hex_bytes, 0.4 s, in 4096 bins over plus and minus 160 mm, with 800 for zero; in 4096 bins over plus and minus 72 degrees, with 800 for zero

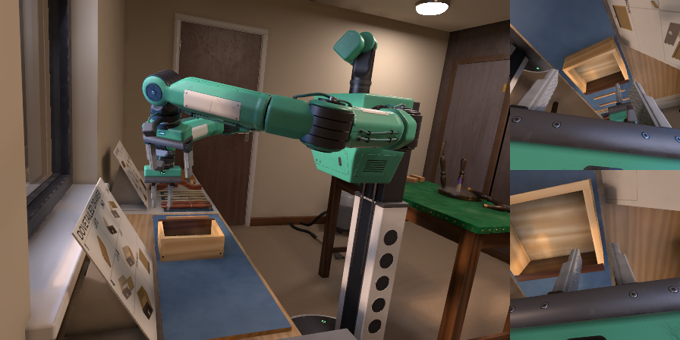R -271 330 1016, 1 100 1, -95 1 -32, 36. L -201 173 826, 4 95 31, -95 -6 30, 92. Base. Camera 506, 2 19 98, 100 -9 0

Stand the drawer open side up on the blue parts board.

done
